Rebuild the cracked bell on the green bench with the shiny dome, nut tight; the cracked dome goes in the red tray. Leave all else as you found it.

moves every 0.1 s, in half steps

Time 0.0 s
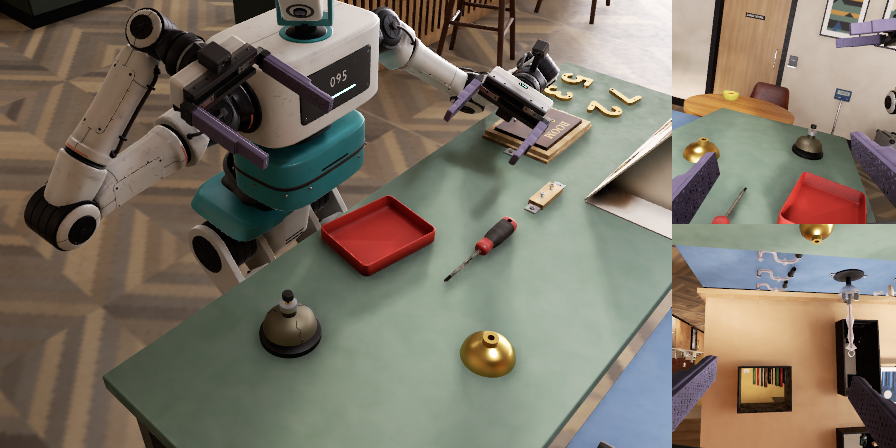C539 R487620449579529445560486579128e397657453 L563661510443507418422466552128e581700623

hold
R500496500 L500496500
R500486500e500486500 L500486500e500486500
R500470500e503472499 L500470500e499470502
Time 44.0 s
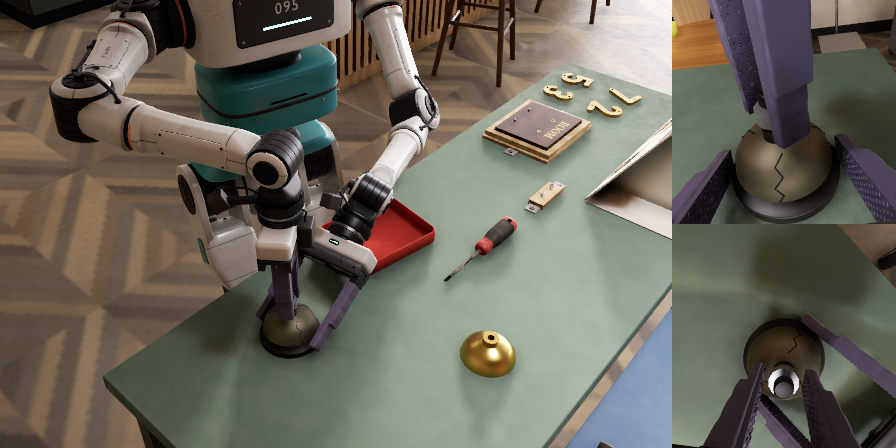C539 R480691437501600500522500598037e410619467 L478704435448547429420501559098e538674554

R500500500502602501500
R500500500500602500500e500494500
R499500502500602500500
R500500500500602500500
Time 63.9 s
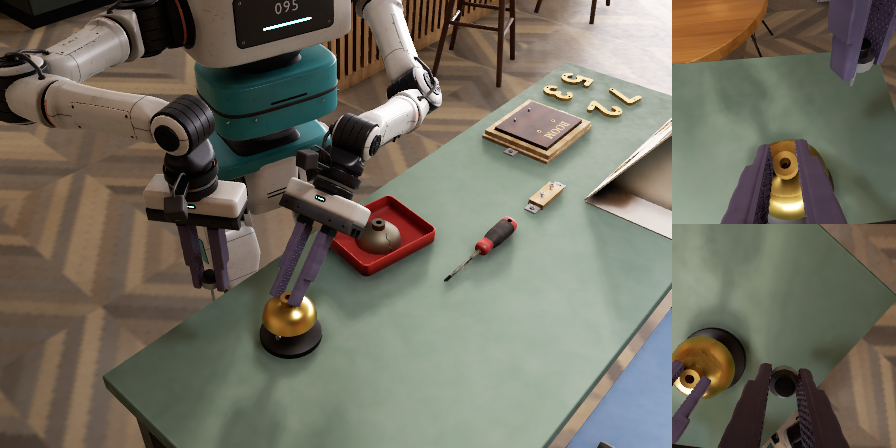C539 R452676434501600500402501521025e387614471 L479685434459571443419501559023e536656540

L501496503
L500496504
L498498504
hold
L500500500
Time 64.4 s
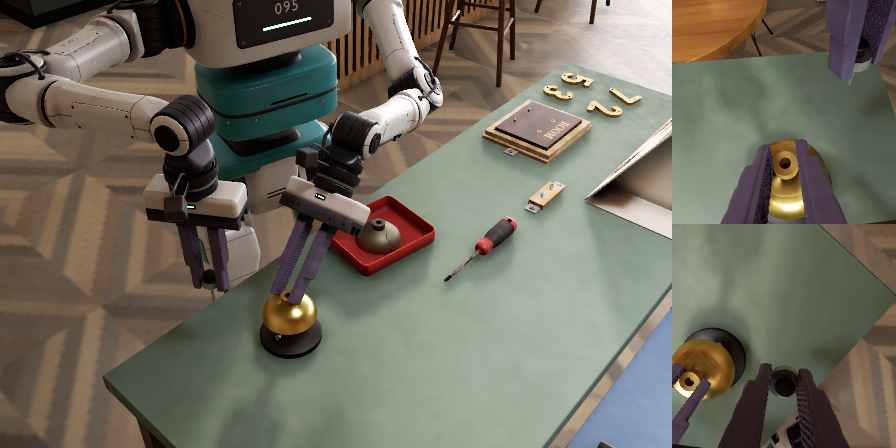C539 R452675434501600500402501521025e387614471 L479685435459571443419501559023e537656540

L500502500
L500504500
L499504502
hold
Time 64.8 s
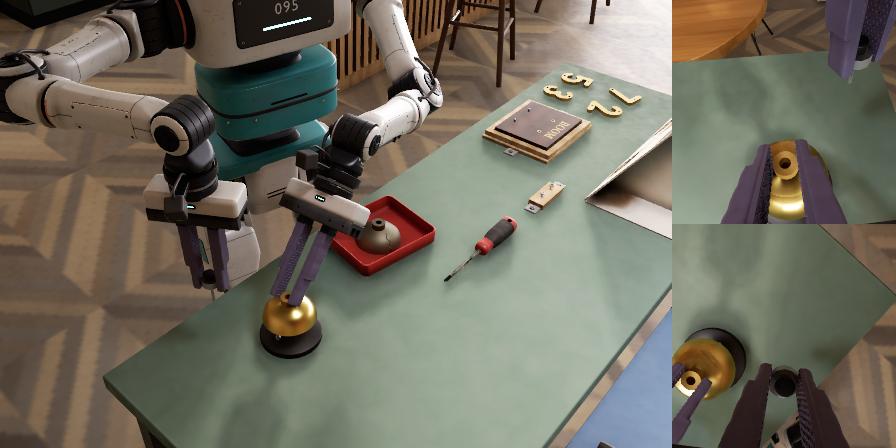C539 R452675434501600500402501521025e387614471 L479686435459571443419501559023e537656540

hold
hold
L500506500
L500514500
L500518500
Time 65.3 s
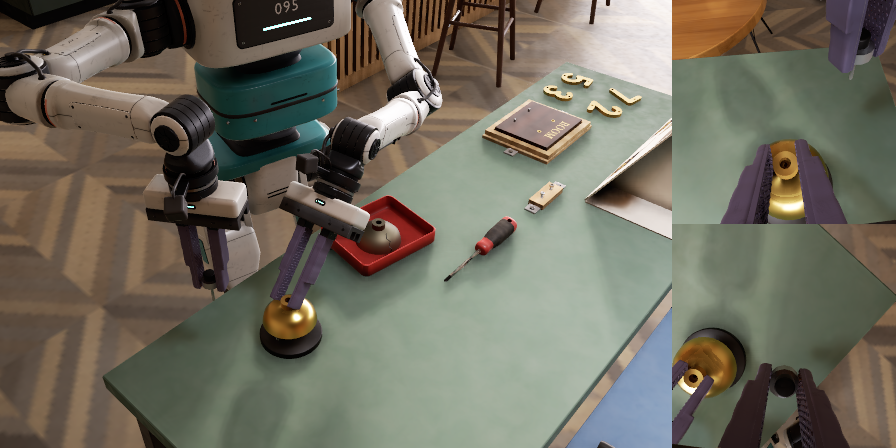C539 R452675434501600500402501521025e387614471 L478688435459571443420501559023e536657540

L499518502
L502516501
L502512501
L500506500
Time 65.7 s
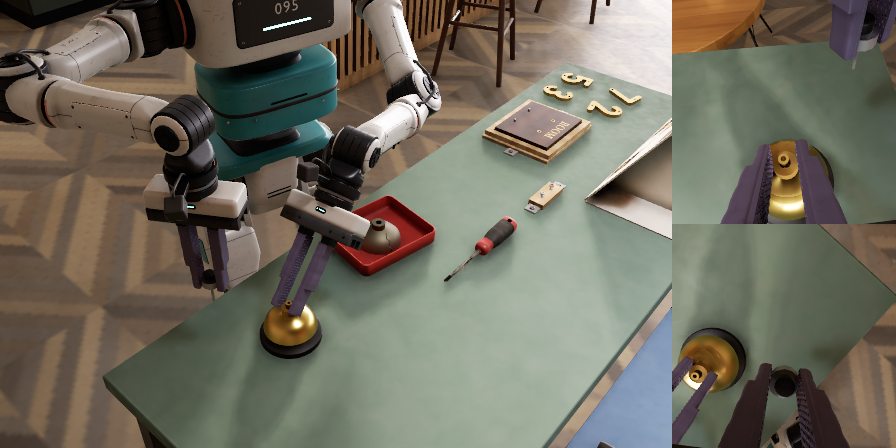C539 R452675434501600500402501521025e387614471 L479691435459571443420501559023e536659541

L499504502
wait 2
L500502500500500500540
L500502500500500500540
L500502500500500500540
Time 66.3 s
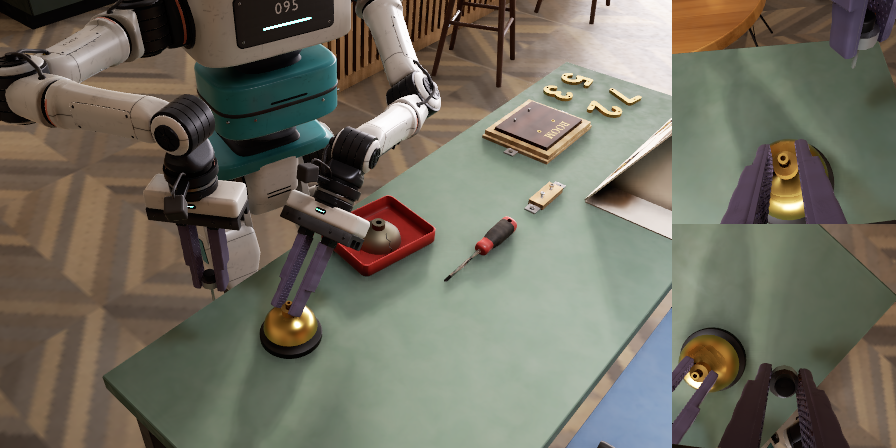C539 R452675434501600500402501521025e387614471 L479691435459571443419501559023e536659541

L500502500500500500540
L500500500500500500540
L500498500500500500540
L500498500500500500540
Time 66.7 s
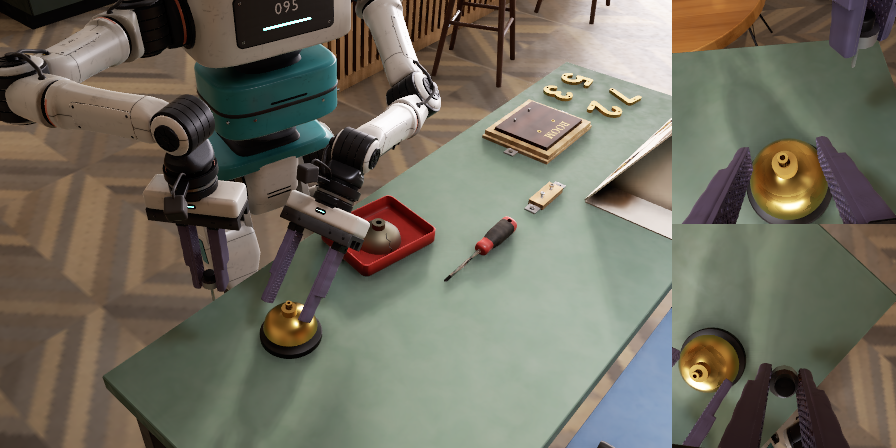C539 R452675434501600500402501521025e387614471 L479691435459571443419501559066e536659541

L500500500500500500540
L500500500500500500540
L500500500500500500521
hold
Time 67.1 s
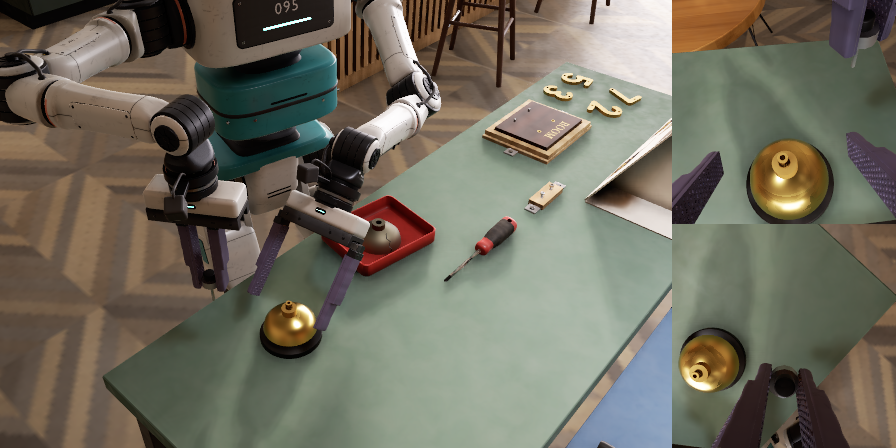C539 R452675434501600500402501521025e387614471 L479691435459571443419501559120e536659541

hold
R513498501 L501498503
R533498504 L505496504
R554500507 L506502505494500504500
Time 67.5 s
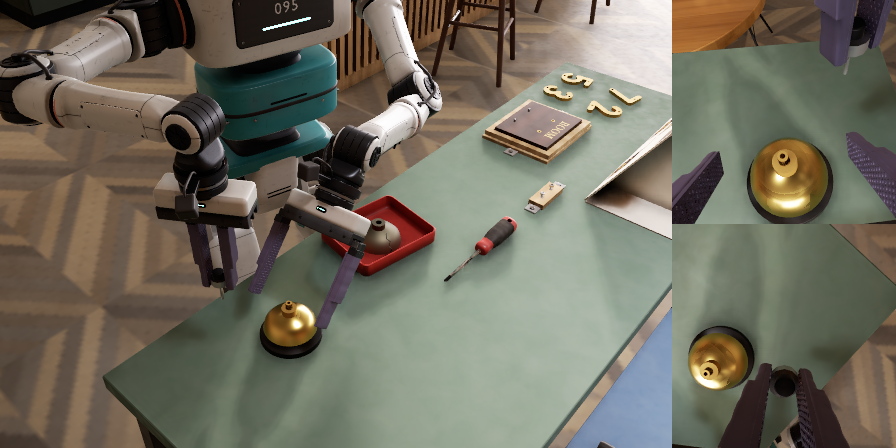C539 R457675434500600500402500521025e390614471 L479691436458570442419501559120e537659541

R571500508 L503514503483500512500
R582500509 L501524503476502520500
R585500510 L500526500472502522500
R573504509e560494494 L501526498476500520500
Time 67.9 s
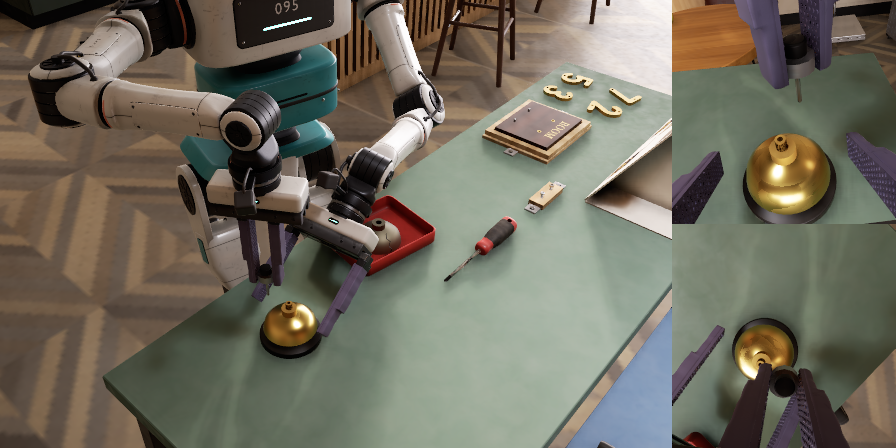C539 R475675436500600500402500521025e405614468 L479696436449553432420500560120e540670550

R550508505e543494498 L498526499484500510500
R527512504 L497526497491500505500
R513514501 L496526494
R503514499 L495524496
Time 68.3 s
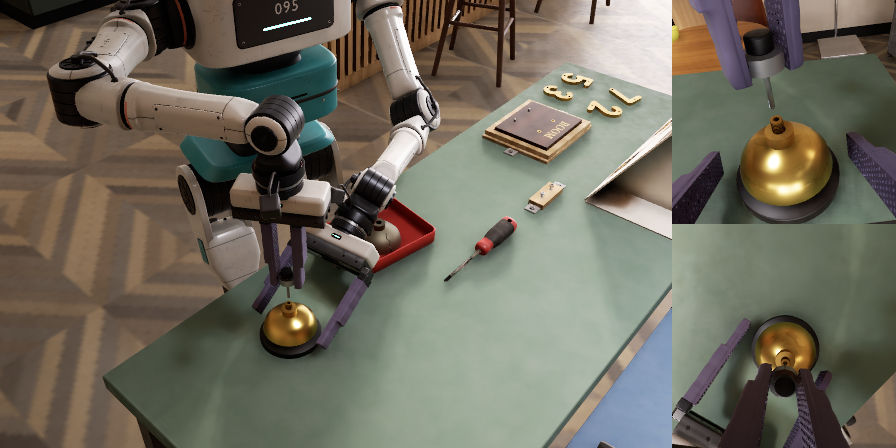C539 R480678437501600500402501521025e411614467 L479701435447547429420501560120e539675554

R500510500 L497516497
R499506502 L499510497
L498504499
hold
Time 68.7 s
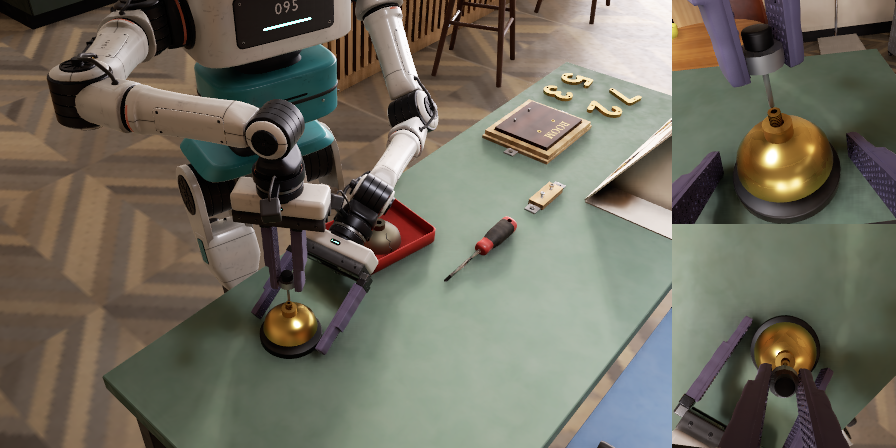C539 R480679437501600500402501521025e411614467 L479704435448547429420501560120e538675554

L500500500500500500460
L500500500500500500460
L500500500500500500460
hold
L500500500500500500460
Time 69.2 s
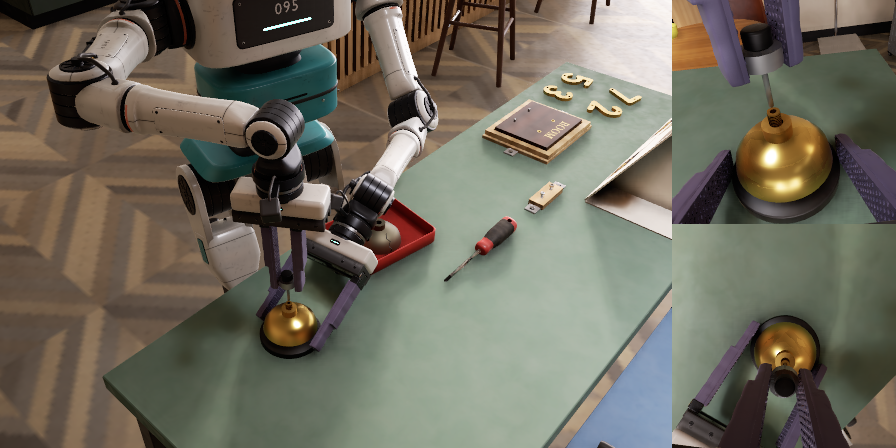C539 R480679437501600500402501521025e411614467 L478704435447547429420501560098e538675554

L500500500500500500490
L500500500500500500490
L500500500500500500490
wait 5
R498502499
R498506499
R498508499
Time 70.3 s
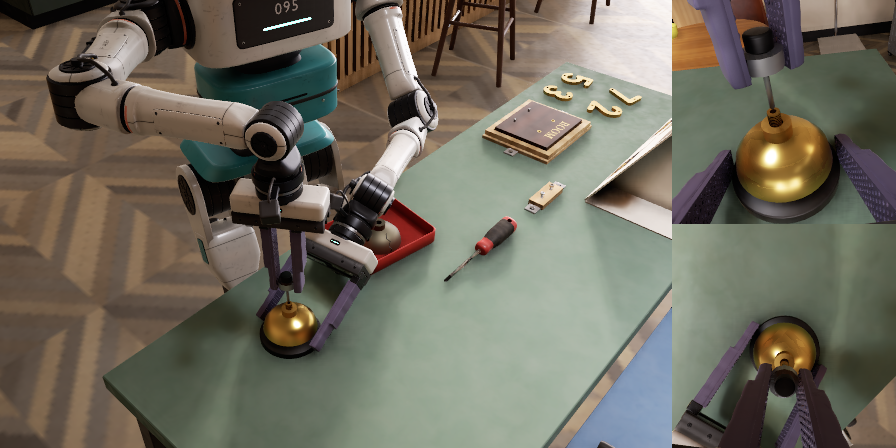C539 R480680437501600500402501521025e411615467 L478704435447547429420501560098e538675554

R500508500
R500512500
R500516500
R500520500
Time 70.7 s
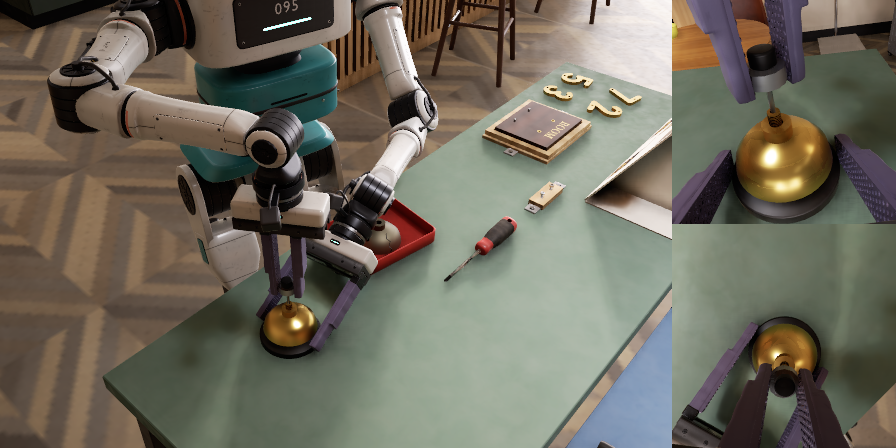C539 R480683437501600500402501521025e411616467 L478704435447547429420501560098e538675554

R499522497
R499522497
R500520500
R500516500
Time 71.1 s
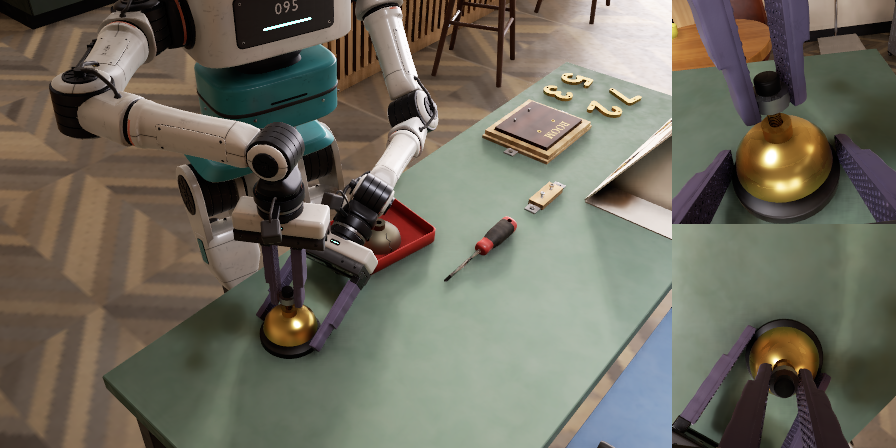C539 R480688437500600500402501521025e411618467 L478704435447547429420501560098e538675554

R500510500
R500506500
R500504500
R500504500
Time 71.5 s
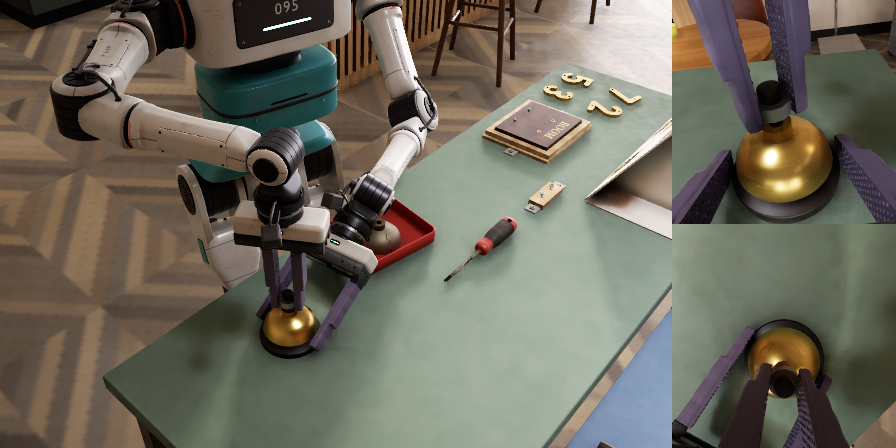C539 R480689437501600500402501521025e411619467 L478704435447547429420501560098e538675554

R500504500
R500504500
hold
hold
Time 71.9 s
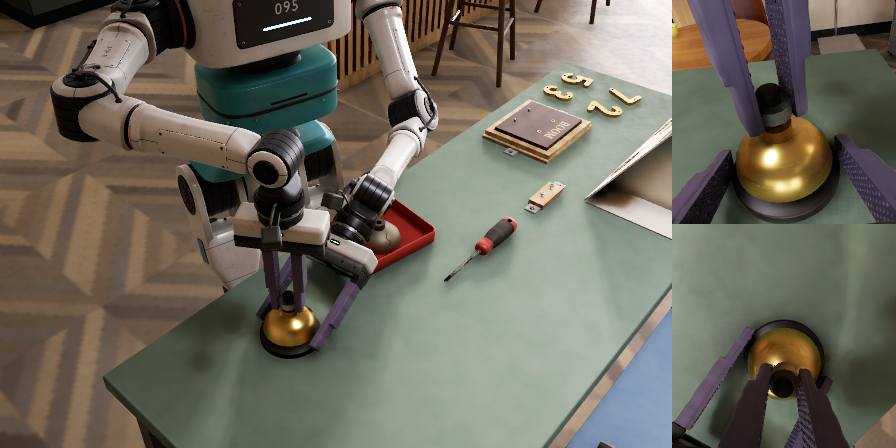C539 R480690437501600500402501521025e411619467 L478704435447547429420501560098e538675554

hold
R500502500
R500506500500508500500
R500504500500546500500
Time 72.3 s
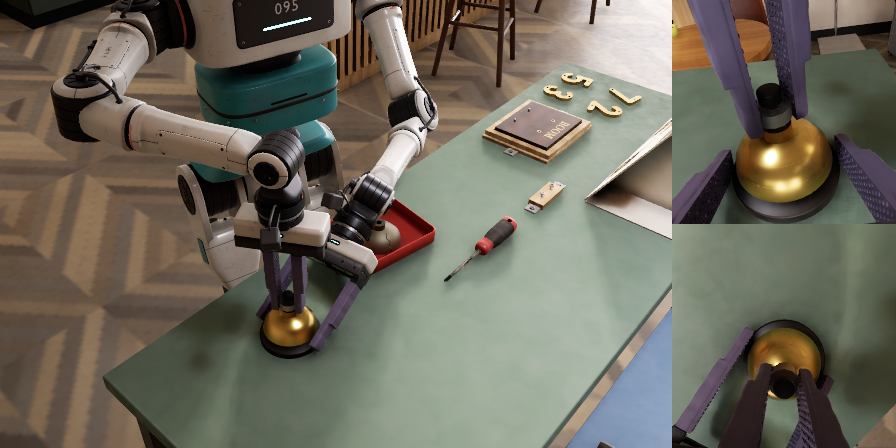C539 R480691437500600500404500528025e411619467 L478704435447547429420501560098e538675554

R500502500500586500500
R500502500501604498500
R500502500501606498500
R500502500501608498500
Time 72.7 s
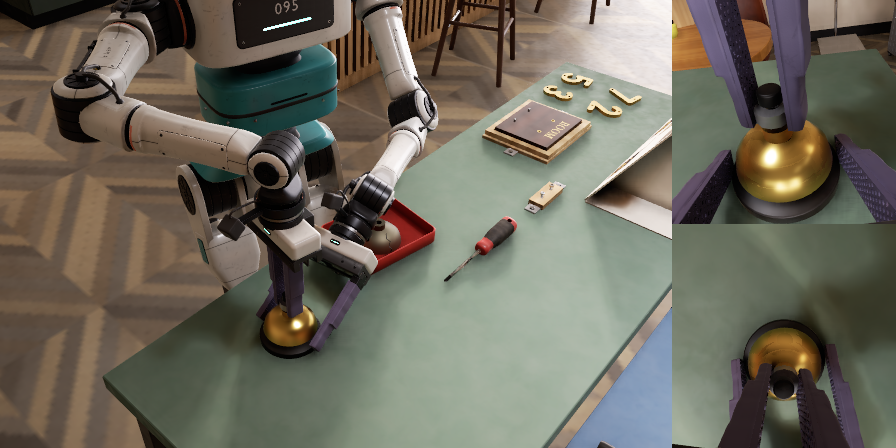C539 R480691437500600500451500587025e411619467 L478704435447547429420501560098e538675554

R500502500501608498500e503494499
R500502500501608498500 Le493504501
R500502500501608498500
R500502500501606498500
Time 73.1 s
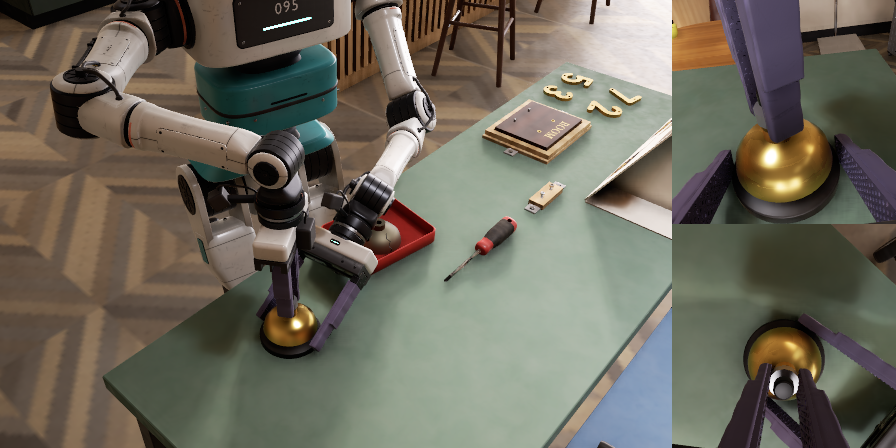C539 R480691437501600500530500595025e411618467 L478704435447547429420501560098e537675554

R500502500500606500500
R500502500502608501500
R501502498501608498500
R501502498501608498500
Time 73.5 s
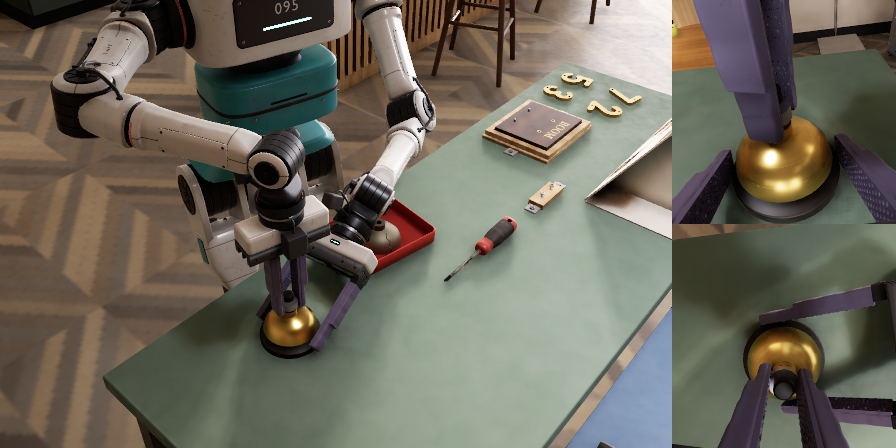C539 R480691437500600499590500544025e411618467 L478704435447547429420501560098e537675554

R501502498501608498500
R500502500501606498500
R501502498501606498500
R501502498501608498500
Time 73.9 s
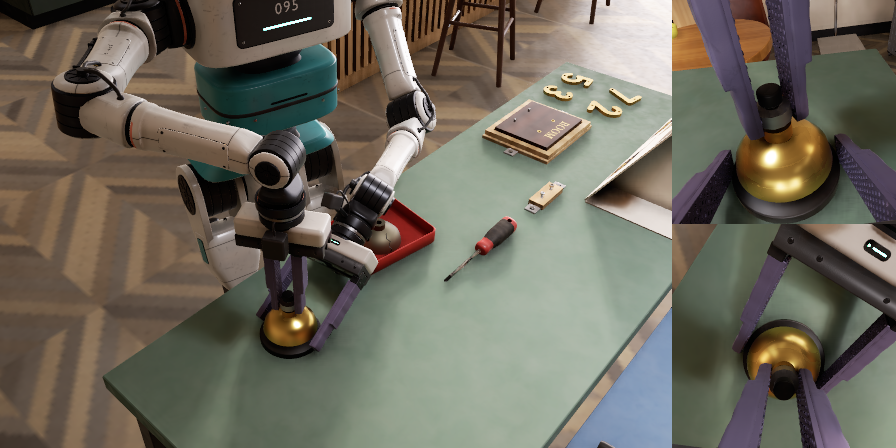C539 R480691437500600499593500465025e411618467 L478704435447547429420501560098e537675554

R501502498501608498500
R500502500501608498500e497492501
R498502499501608498500
R500502500501606498500
